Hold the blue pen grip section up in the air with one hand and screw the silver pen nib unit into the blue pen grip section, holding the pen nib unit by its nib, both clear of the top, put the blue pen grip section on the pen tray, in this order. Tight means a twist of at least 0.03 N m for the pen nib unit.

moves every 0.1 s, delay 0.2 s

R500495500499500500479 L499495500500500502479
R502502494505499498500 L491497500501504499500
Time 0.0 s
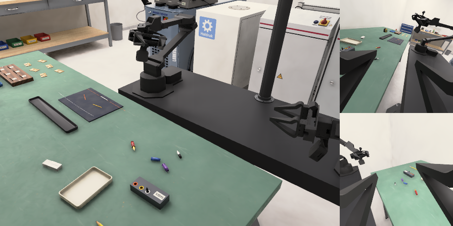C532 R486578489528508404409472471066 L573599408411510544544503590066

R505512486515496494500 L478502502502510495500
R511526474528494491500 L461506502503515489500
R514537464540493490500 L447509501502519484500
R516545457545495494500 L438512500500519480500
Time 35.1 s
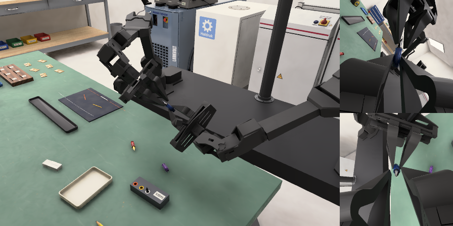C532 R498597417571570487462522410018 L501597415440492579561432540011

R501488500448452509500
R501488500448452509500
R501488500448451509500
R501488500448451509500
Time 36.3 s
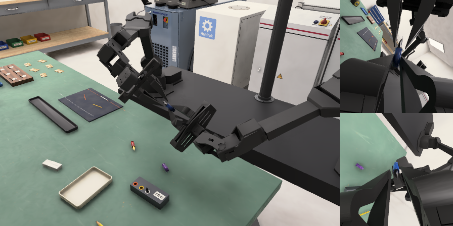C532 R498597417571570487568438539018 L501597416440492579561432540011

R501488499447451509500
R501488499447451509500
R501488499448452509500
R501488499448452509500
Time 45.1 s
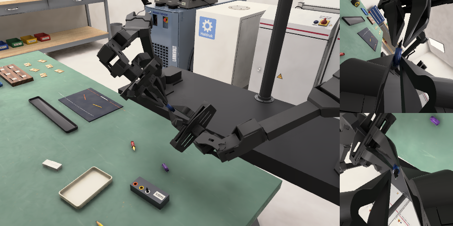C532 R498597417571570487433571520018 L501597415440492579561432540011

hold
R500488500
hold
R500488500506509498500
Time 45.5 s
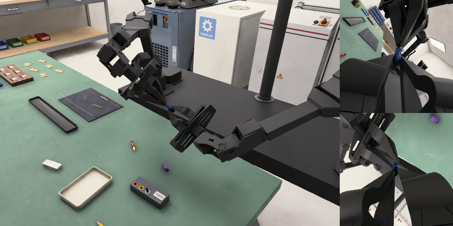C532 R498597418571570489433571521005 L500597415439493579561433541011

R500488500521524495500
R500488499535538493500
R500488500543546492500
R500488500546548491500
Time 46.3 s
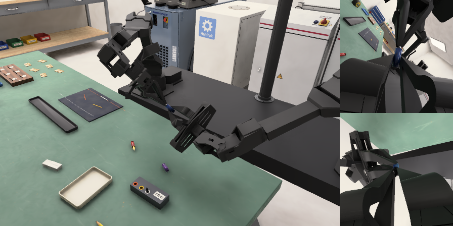C532 R498597418571569488483533593005 L500598415439493579561433541011

R499489501547548491500
R499489500547548491500
R499489500547549491500
R499489500547549491500
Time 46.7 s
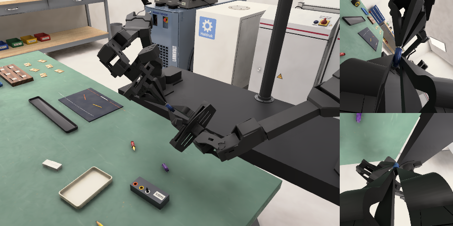C532 R498597418571569488537478590005 L501598416440493579562433541011

R500489500547548491500
R500489501547548491500
R500489501547548491500
R501488501547548491500
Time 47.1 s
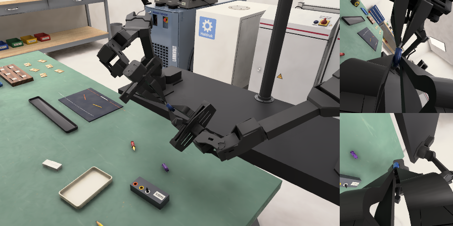C532 R498597417571570488569435532005 L501597416440493580562433541011

R501488501547548491500
R501488501547548491500
R501488501547548491500
R502488500546548490500
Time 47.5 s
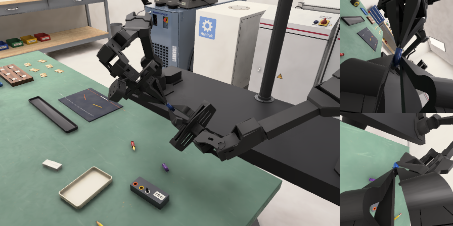C532 R498597417570570488559433454005 L501597416440493580562433541011

R502487500546548490500
R502487500546548490500
R502487500547548490500
R502487500547549490500
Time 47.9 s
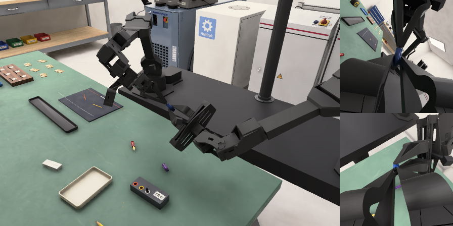C532 R498597418570570488512472405005 L501597416440492579562433541011

R502487500546548490500 L500482496
R502487499546548490500
R502487499546548490500
R502487499546548491500
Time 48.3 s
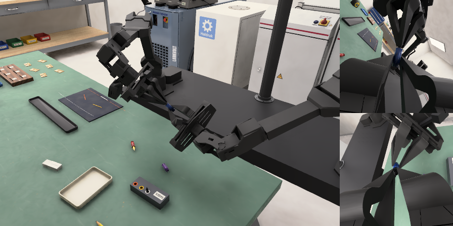C532 R498597418570570488458528413005 L500597415439493579562433541011

R502487499546548491500
R502488499538540492513
R501488499523526495500
hold
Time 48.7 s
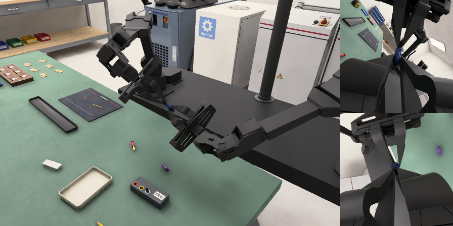C532 R498597418571570489430567474005 L500597415439493579562433541011

hold
R501488499490493501500
R501488500474477504500
R501488500459463506500
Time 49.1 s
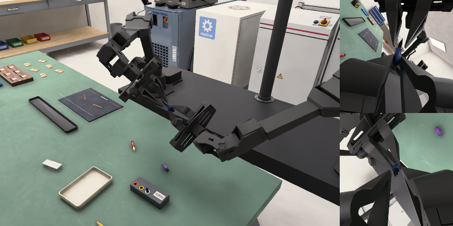C532 R498597418571570488429571496018 L500597415439493579562433541011

R501488500450454508500
R501488500448452508500
R501488500448452508500
R501488500448452508500
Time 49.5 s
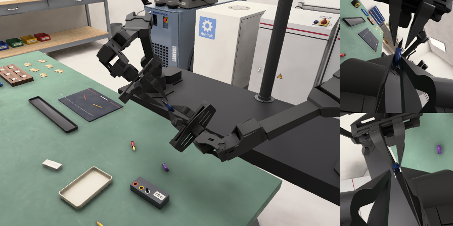C532 R498597418571570488438553442018 L500597415439493579562433541011

R501488500448451508500
R501488500447451508500
R501488500448451508500
R501488500448452508500
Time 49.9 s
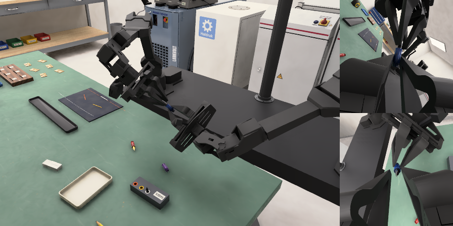C532 R498597418571570488482502402018 L500597415439493579562433541011

R501488500448451508500
R501488499447451508500
R501488499447451508500
R501488499447451508500
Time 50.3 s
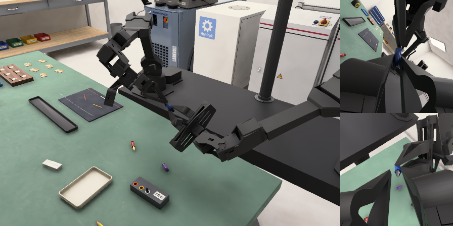C532 R498597418571570489537450422018 L500597415439493579562433541011

R501488499447451508500
R501488499447451508500
R501488499447452508500
R501488499447452508500
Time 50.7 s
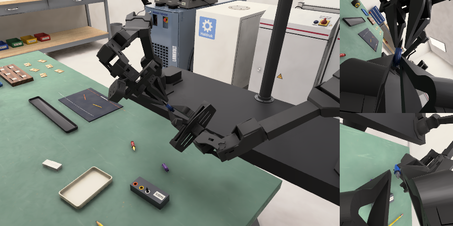C532 R498597418571570489569428490018 L500597415439493579562433541011

R501488499447452508500
R501488500448451508500
R501488500448451508500
R501488500448451508500
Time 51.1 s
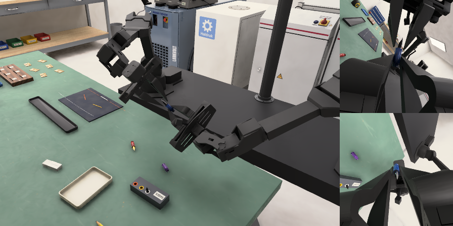C532 R498597417571570488559452565018 L500597415439493579562433541011

R501488499447451508500
R501489499447452508500
R501489499447452508500
R501489499447452508500
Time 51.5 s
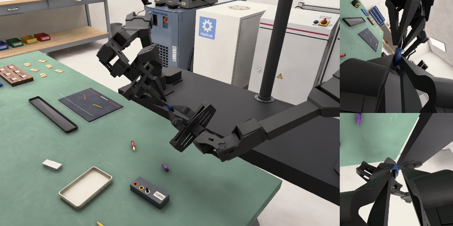C532 R498597418571570489512504599018 L500597415439493579562433541011

R501489500448451508500
R501489501448451508500
R501489501448451508500
R501489500456460507500
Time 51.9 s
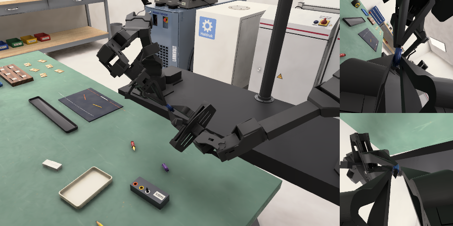C532 R498597417571570488458555572018 L500597415439493579562433541011

R501489500472475504500
hold
hold
R501489500496499500482
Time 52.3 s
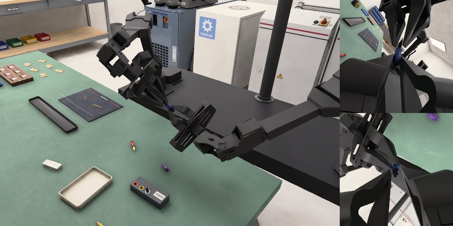C532 R498597418571570488433571521018 L500597415439493579562433541011

hold
hold
hold
R500489500499502499500
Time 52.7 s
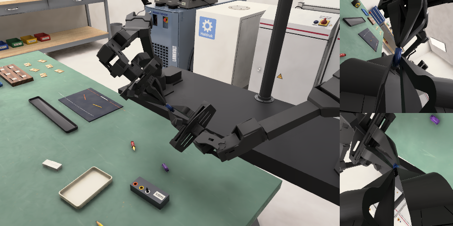C532 R498597418571570488433572520005 L500597415439493579562433542011

R500489500513515497500
R500489500528530494500
R500489500541542492500
R500489500545547491500
